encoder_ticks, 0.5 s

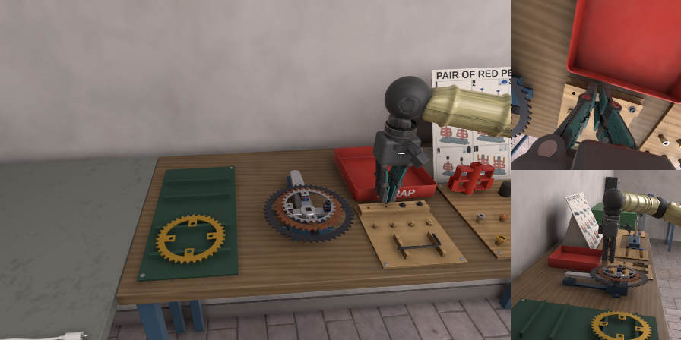R joints 107 52 86 109 103 96 -113, 694 -231 58, 0 0 -100, -18 -98 0, 8. Torso joints 431. Camera 119 229 558, 81 -20 -55, -25 -97 -2
3270,2643,3028,3285,3223,3137,766,8,431

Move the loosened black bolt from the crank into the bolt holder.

3257,2645,3032,3288,3213,3133,767,0,431
